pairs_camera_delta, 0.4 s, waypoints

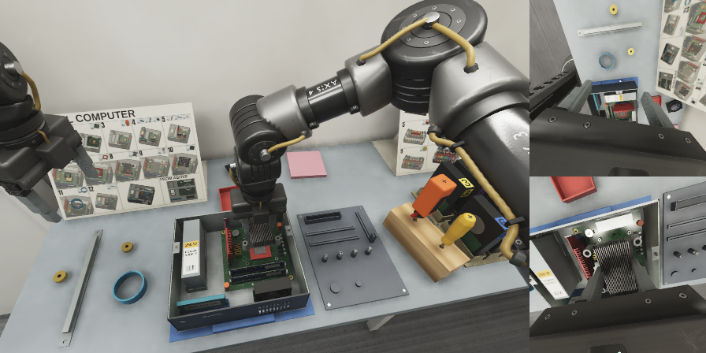R -13 117 608, 0 68 73, 99 -13 12, 47. L -330 27 443, 0 68 73, 18 -72 67, 87. Base. Head -3 47. Camera 649, 0 -68 -73

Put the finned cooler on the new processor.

R: position x=+0 y=+42 z=+45 rotation rx=+0.1 ry=-0.1 rz=+0.1 grip=-8 | L: position x=+0 y=+0 z=+0 | base forward=+0 left=+0 turn_left=+0.0 | head pan=+0.2 tilt=+0.1
